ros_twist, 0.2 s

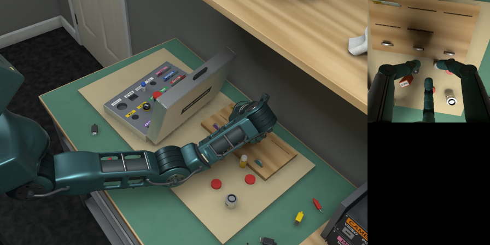R 674 -75 986, 18 10 -98, -26 -96 -15, 38, tips 0 -27 153, 23 13 152, -24 14 152. Base. Camera 92 -593 1900, 38 55 -75, 83 -55 1

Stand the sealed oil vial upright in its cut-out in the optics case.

twist: {linear: {x: -0.025, y: -0.073, z: -0.116}, angular: {x: -0.17, y: 0.03, z: -0.09}}
gripper: {position: 0.038}
thumb: {thumb_x: 0.000, thumb_y: 0.000, thumb_z: 0.000}
index: {index_x: 0.000, index_y: 0.000, index_z: 0.000}
middle: {middle_x: 0.000, middle_y: 0.000, middle_z: 0.000}
cmd_vel: {linear: {x: 0.000, y: 0.000}, angular: {z: 0.00}}
